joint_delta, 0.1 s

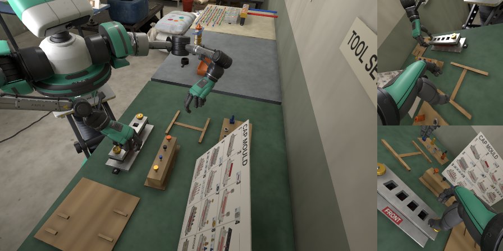R joints 124 31 -118 116 78 -37 44, 442 37 93, 0 0 -100, 63 77 0, 54, tips 22 8 124, 24 77 126, 7 77 125, -10 40 66, -22 39 59. L joints 60 77 -40 92 118 -94 -74, 435 366 136, -1 1 -100, 0 100 1, 63, tips 15 -8 125, 23 -85 126, 6 -86 126, -10 -40 66, -21 -39 59. Torso joints 232. Base. Camera 969 -104 702, -56 46 -70, 60 80 4

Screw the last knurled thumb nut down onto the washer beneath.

R500497492473524513464487t492514500r500500499l501501500 L502496500498498498502499t500500500i501499500m500500500r500500499l500500500 B500500500
